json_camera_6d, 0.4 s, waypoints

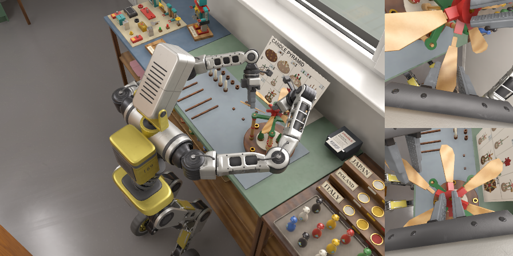R 364 -95 1623, -33 17 93, 77 -52 37, 13. L 258 -102 1633, 4 96 27, 9 27 -96, 36. Base. Camera 1508, -4 -62 -78
{"right": {"position": [0.364, -0.095, 1.623], "rotation": [-0.541, -0.840, -0.042, 0.772, -0.516, 0.371], "gripper": 0.013}, "left": {"position": [0.258, -0.102, 1.633], "rotation": [0.995, -0.058, 0.077, 0.090, 0.267, -0.959], "gripper": 0.036}, "base": [0.000, 0.000, 0.000]}

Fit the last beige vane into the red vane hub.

{"right": {"position": [0.364, -0.093, 1.625], "rotation": [-0.541, -0.840, -0.039, 0.772, -0.515, 0.373], "gripper": 0.013}, "left": {"position": [0.261, -0.106, 1.632], "rotation": [0.995, -0.060, 0.079, 0.092, 0.268, -0.959], "gripper": 0.026}, "base": [0.000, 0.000, 0.000]}
